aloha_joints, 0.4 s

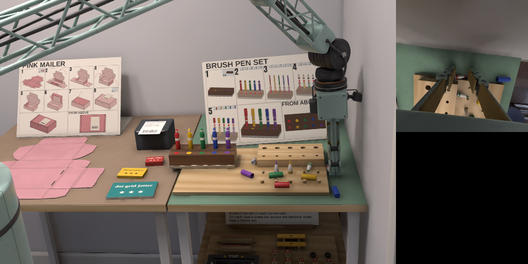R joints 49 73 61 -3 45 45, 689 -779 806, 0 -5 -100, -100 3 0, 42. Torso joints 252. Base. Camera -761 -641 1519, 91 16 -38, 14 -99 -9
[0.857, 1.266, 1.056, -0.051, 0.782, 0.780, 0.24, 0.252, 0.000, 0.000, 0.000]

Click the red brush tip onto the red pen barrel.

[0.858, 1.237, 1.070, -0.050, 0.798, 0.771, 0.22, 0.252, 0.000, 0.000, 0.000]
